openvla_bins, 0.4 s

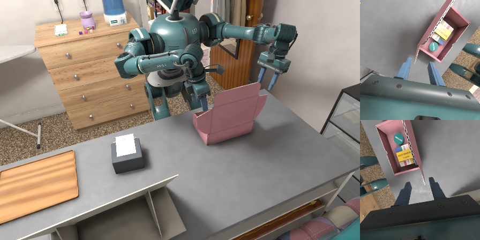R 84 -63 899, 22 66 72, 32 65 -69, 46. L 354 -148 982, -14 81 57, -66 -51 55, 43. Base. Camera 805, -3 -75 -66

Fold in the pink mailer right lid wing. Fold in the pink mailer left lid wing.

130 131 124 129 120 123 103 130 132 123 130 135 134 99 128 128 128
